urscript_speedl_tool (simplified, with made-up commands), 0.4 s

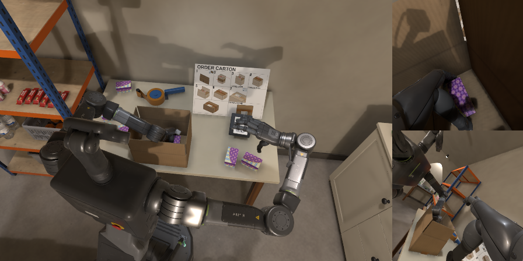R 198 875 567, -66 71 26, -66 -71 26, 96, tips 15 -36 106, 21 130 107, 4 131 108, -12 131 105, -30 124 85. L -113 1198 755, 26 95 -16, -11 -13 -99, 96, tips 15 16 121, 21 -108 123, 4 -109 124, -13 -110 120, -28 -105 102. Base. Camera 2047, 0 82 57, 100 0 0

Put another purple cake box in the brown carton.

right: speedl(in_tool([0.000, 0.000, 0.000, 0.00, 0.00, 0.00]), a=5)
right: rq_move(0)
right: set_thumb([0.000, 0.000, 0.000])
right: set_index([0.000, 0.000, 0.000])
right: set_middle([0.000, 0.000, 0.000])
right: set_ring([0.000, 0.000, 0.000])
right: set_little([0.000, 0.000, 0.000])
left: speedl(in_tool([0.022, 0.009, -0.074, 0.00, 0.00, 0.00]), a=5)
left: rq_move(0)
left: set_thumb([0.000, 0.000, 0.000])
left: set_index([-0.001, 0.002, 0.002])
left: set_middle([0.000, 0.000, 0.000])
left: set_ring([0.000, 0.000, 0.000])
left: set_little([-0.001, -0.004, -0.004])
set_base([0.000, 0.000, 0.000])
